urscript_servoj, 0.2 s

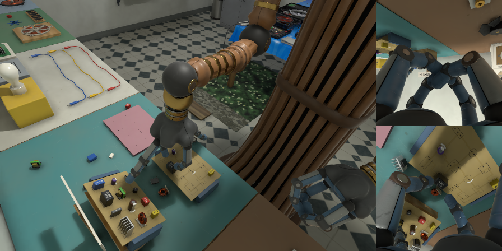R joints -39 8 20 92 -3 -96 -80, 558 -47 92, 8 2 -100, -15 99 1, 38, tips 0 -29 179, 143 0 160, 0 29 178, -146 0 158. L joints -32 -49 23 122 29 -27 -60, 393 275 133, 72 -26 -64, -18 82 -54, 0, tips 0 -4 135, 8 6 151, -2 -6 152, -7 8 152. Torso joints 613. Base. Camera 765 309 652, -42 -57 -70, -84 54 6
servoj([-0.6836, 0.1337, 0.3504, 1.6133, -0.0460, -1.6711, -1.3959]) # right
rq_move(206) # right
set_thumb([0.000, -0.029, 0.179]) # right
set_index([0.143, 0.000, 0.160]) # right
set_middle([0.000, 0.029, 0.178]) # right
set_ring([-0.146, 0.000, 0.158]) # right
servoj([-0.5659, -0.8518, 0.3929, 2.1234, 0.5134, -0.4735, -1.0550]) # left
rq_move(255) # left
set_thumb([0.000, -0.004, 0.135]) # left
set_index([0.008, 0.006, 0.151]) # left
set_middle([-0.002, -0.006, 0.152]) # left
set_ring([-0.007, 0.008, 0.152]) # left
set_torso([0.613])
set_base([0.000, 0.000, 0.0000])

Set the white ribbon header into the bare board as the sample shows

servoj([-0.7298, 0.1575, 0.4837, 1.6098, -0.0552, -1.7393, -1.4554]) # right
set_index([0.147, 0.000, 0.156]) # right
set_middle([0.001, 0.028, 0.178]) # right
set_ring([-0.145, 0.000, 0.158]) # right
servoj([-0.5661, -0.8507, 0.3925, 2.1216, 0.5130, -0.4728, -1.0552]) # left
set_thumb([0.000, 0.009, 0.162]) # left
set_index([0.008, -0.002, 0.028]) # left
set_middle([0.001, -0.010, 0.027]) # left
set_ring([-0.011, -0.002, 0.025]) # left
set_base([0.000, 0.000, -0.0002])
